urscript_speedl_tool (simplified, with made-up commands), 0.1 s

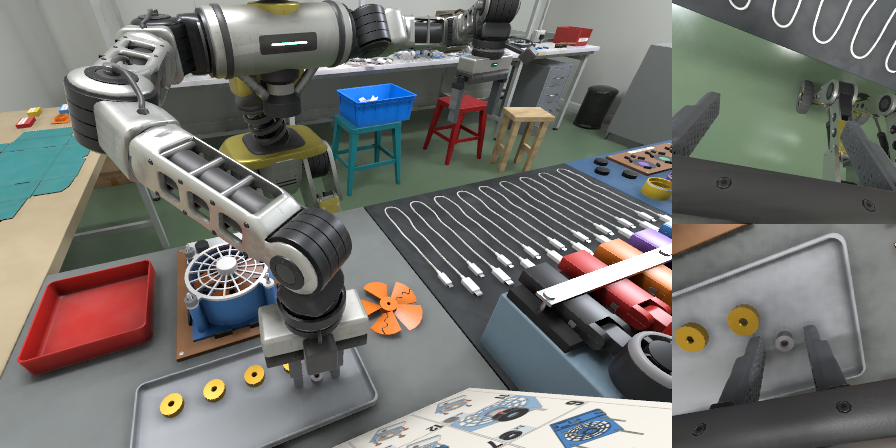R -25 403 219, 0 100 1, 97 0 26, 36. L 318 251 763, 0 100 0, -88 0 -47, 110. Base. Camera 1223, 0 60 80, 100 0 0

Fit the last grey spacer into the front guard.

right: speedl(in_tool([0.001, -0.001, 0.003, 0.00, 0.00, 0.00]), a=5)
right: rq_move(171)
left: speedl(in_tool([0.000, 0.000, 0.000, 0.00, 0.00, 0.00]), a=5)
left: rq_move(0)
set_base([0.000, 0.000, 0.00])
